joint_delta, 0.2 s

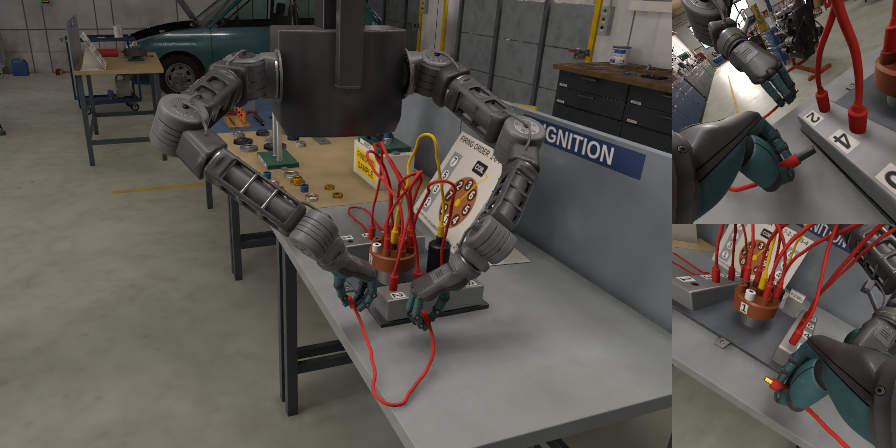R joints 82 34 -113 86 -52 48 112, 463 -79 868, -15 -3 -99, -17 99 0, 10, tips 15 37 124, 20 62 126, 4 62 126, -12 57 122. L joints 67 26 -90 65 -67 61 113, 538 65 854, -14 3 -99, 9 100 1, 9, tips 16 -34 123, 22 -58 125, 5 -58 125, -13 -56 122. Torso joints 406. Base. Camera 1491 -376 1500, -89 23 -39, 24 97 2

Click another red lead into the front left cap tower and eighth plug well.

R500503499504500501500490t502522492i500485495m500492497r500499500 L500500500500500500501491t502482493i499510496m500505498r500501499 B500500500
